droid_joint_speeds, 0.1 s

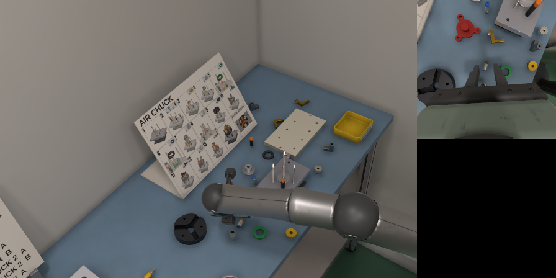R joints -59 55 -32 68 -3 65 82, 583 348 68, 26 -40 -88, -69 -72 13, 32. Torso joints 495. Base. Camera -197 790 1256, 65 -31 -70, -51 -85 -9

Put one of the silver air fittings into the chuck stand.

[-0.23, 0.18, -0.29, 0.03, 0.01, -0.01, 0.89, 0.70, 0.000, 0.000, 0.000, 0.00]
